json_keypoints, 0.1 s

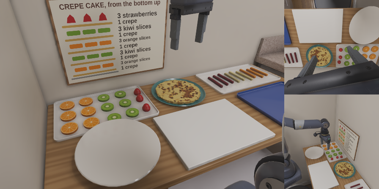R 407 -163 292, -1 0 -100, 4 100 0, 90. Base. Camera 107 256 437, 64 -55 -53, -65 -76 -1
{"arm": {"points": [407.8, -163.1, 411.7, 404.8, -218.1, 291.6, 409.5, -107.7, 291.7]}, "base": [0.0, 0.0, 0.000]}

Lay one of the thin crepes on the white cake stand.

{"arm": {"points": [439.2, -178.4, 371.4, 434.5, -213.2, 251.3, 442.5, -143.2, 251.4]}, "base": [0.1, -0.1, 0.000]}
